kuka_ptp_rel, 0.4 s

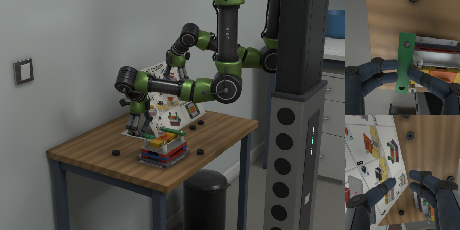R joints -31 -6 119 -23 -80 -146, 436 -56 211, 0 1 -100, -99 10 0, 22, tips 0 -20 146, 12 19 146, -12 19 147. L joints 23 -9 106 38 -111 77, 376 280 119, -1 1 -100, 0 -100 -1, 12, tips 0 15 129, 12 -14 131, -12 -14 131. Torso joints 822. Base. Camera -705 1761 848, 51 -79 -34, -84 -54 0

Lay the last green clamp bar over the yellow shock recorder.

R: PTP_REL {A1 0.03, A2 0.05, A3 -0.06, A4 0.03, A5 0.01, A6 -0.02}
R: GRIP(21.8)
L: PTP_REL {A1 -0.35, A2 -1.45, A3 1.22, A4 0.00, A5 0.38, A6 0.14}
L: GRIP(0.0)
